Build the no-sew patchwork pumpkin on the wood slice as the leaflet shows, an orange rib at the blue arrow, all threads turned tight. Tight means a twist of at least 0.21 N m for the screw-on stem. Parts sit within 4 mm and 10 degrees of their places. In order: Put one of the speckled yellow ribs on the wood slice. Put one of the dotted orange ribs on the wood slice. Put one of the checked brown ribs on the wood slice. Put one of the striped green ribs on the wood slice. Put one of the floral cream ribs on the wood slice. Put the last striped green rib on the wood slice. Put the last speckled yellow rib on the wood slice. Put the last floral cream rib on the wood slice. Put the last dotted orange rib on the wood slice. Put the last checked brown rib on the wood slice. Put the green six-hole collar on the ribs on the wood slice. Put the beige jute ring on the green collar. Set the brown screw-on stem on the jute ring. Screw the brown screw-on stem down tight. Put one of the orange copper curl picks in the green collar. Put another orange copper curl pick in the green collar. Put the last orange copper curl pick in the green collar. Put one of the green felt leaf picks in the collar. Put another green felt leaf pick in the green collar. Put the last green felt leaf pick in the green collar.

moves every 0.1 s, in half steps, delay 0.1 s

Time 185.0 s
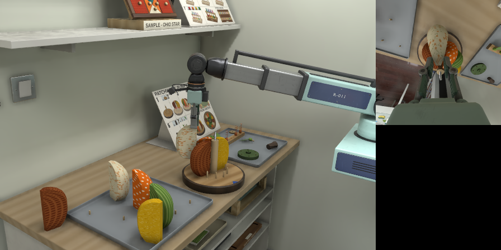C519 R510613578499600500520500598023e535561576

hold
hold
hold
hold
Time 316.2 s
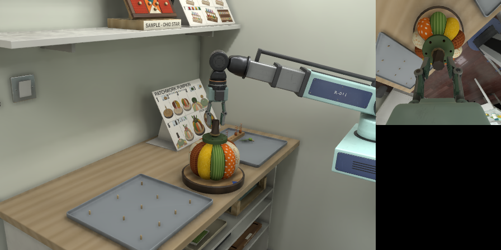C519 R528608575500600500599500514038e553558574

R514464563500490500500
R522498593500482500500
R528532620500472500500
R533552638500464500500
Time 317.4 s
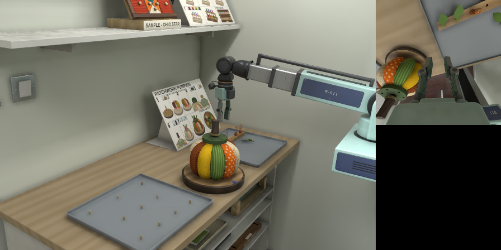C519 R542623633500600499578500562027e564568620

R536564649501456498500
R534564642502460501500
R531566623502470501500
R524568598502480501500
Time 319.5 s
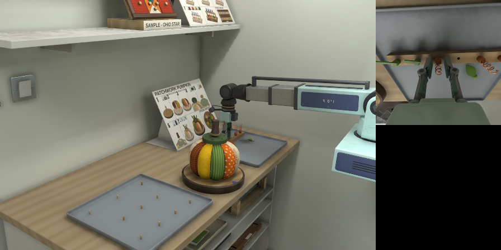C519 R550659667500600500557500582027e570599652

R500502500500500500473
hold
hold
hold
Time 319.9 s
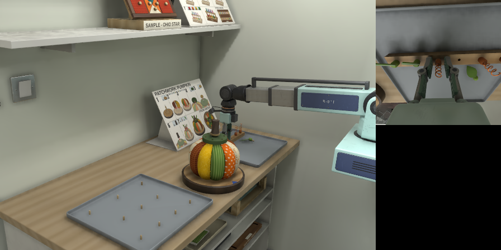C519 R550660667500600500557500582027e570600652

hold
hold
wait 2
R500480500
R499458497
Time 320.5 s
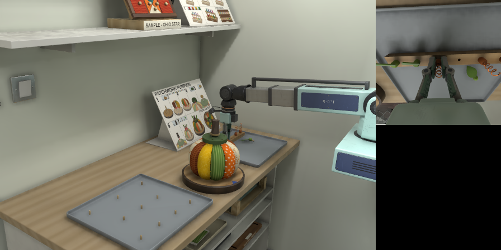C519 R550660667500600500557500582013e570600652

R497426489500502500500
R492408472
R481404440500506500500
R469414409500508500500
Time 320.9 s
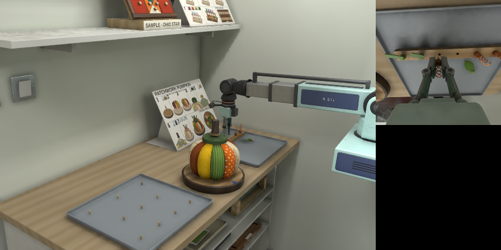C519 R550650666500600500557500582013e570592650

R461426381500510500500
R457434367500510500500
R455440361499512502500
R454442358497512501500
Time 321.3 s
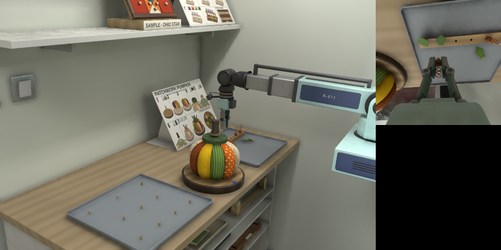C519 R544637650500600501561499579013e566581636

R452442356497514501500
R452444356498514499500
R452442356498512499500
R454444356498512499500
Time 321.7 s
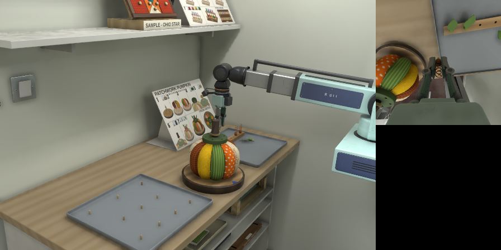C519 R537628627500600501567500575013e560573617

R454442358497512501500
R454444358499512502500
R456446365500510500500
R461452377498508499500
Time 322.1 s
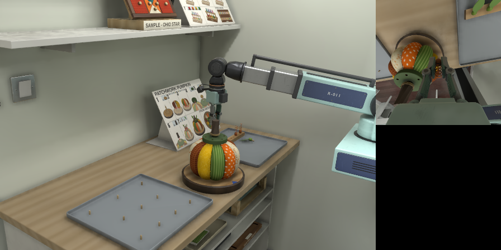C519 R529619604500600501571500570013e554566598

R465464395498506499500
R473480418
R482504444
R490522470
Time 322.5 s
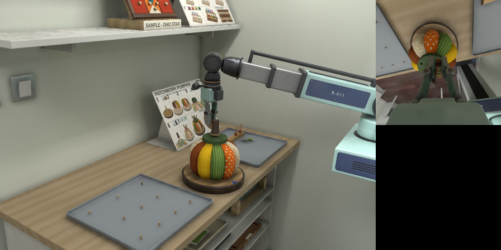C519 R523612586500600500574500567013e548560583

R496524486
hold
hold
hold
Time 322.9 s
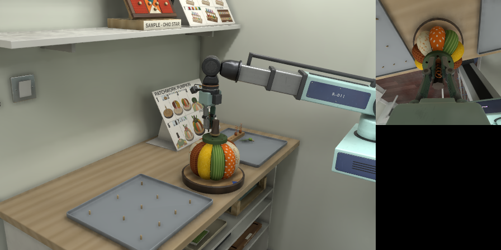C519 R522615582500600500574500567013e547563580

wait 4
R498502499
R498504499
R498506499
R498508499
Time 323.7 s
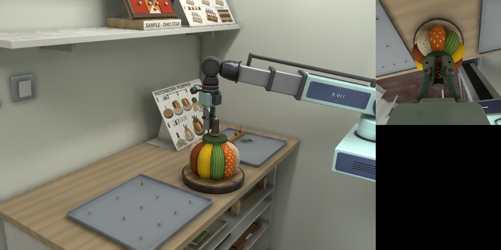C519 R522616582500600500574500567013e547563580

R498512499
R500514500
R500514500
R500514500
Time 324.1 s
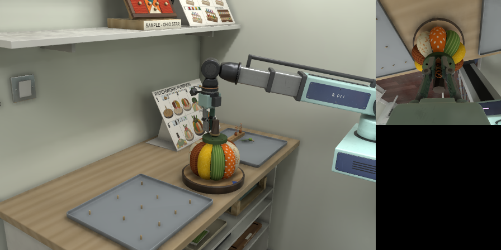C519 R522618582500600500574500567013e546564580

R500514500
R500512500
R500510500
R500506500500500500510
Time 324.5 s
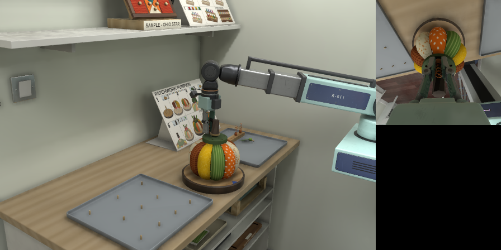C519 R522620582500600500574500567013e546566580

R500502500500500500508
hold
hold
hold
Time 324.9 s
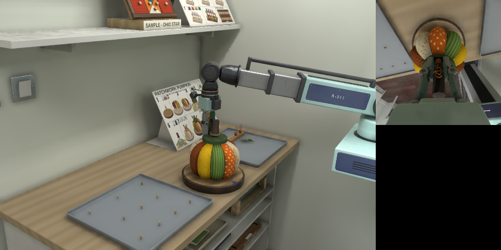C519 R522620582500600500574500567021e546567580

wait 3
R500480500
R500454500
R502422501
R502404507
R511410526
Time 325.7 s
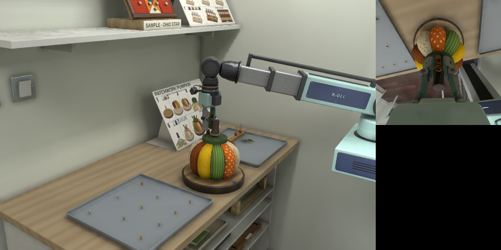C519 R522614582500600500574500567021e546562580

R520434550500498500506
R535476584500496500500
R546510610500494500500
R554536632500492500500
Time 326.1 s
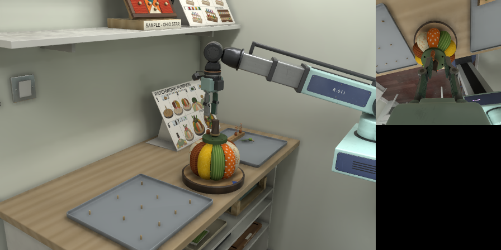C519 R524603589500600500574500568027e549552585

R557548641501492498500
R560554646501490498500
R560554646503490499500
R561554649502490501500
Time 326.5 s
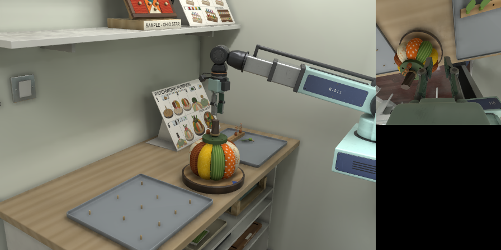C519 R533609610500600499571500571027e557558604

R561554649502490501500
R561554649502490501500
R561554649503488499500
R561554649503488499500
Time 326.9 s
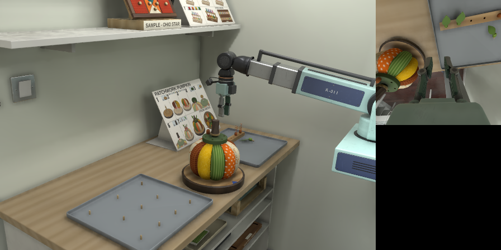C519 R543618634500600500567500575027e565565623

R561554649501490498500
R561554649500490500500
R561554649500490500500
R560554646503490499500
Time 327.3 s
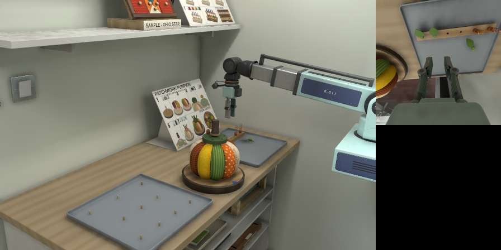C519 R553627658500600500562500579027e573572643

R557554641503492499500
R549556620503494499500
R540560596
R525560560
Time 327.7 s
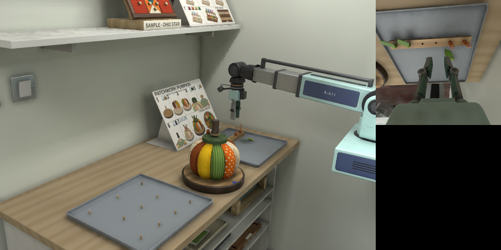C519 R562635680500600500558500581027e580580663

R513556533
R505538512
hold
hold
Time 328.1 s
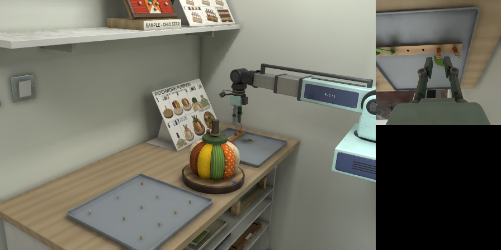C519 R565644688501600500557499582027e582587669

hold
R500500500500498500500
hold
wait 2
R499518502
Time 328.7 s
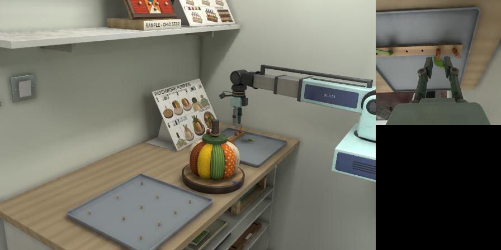C519 R565645688501600501557499582027e582588669

R499538502
R499558502498502499500
R499568502
R500566500
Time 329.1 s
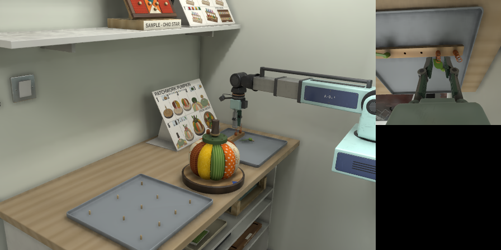C519 R565650688501600500557499582027e582592670

R500554500
R500536500
hold
hold
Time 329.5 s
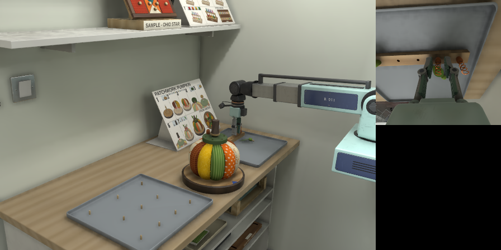C519 R565659688501600500557500582027e581600670

R500502500500500500473
hold
hold
hold
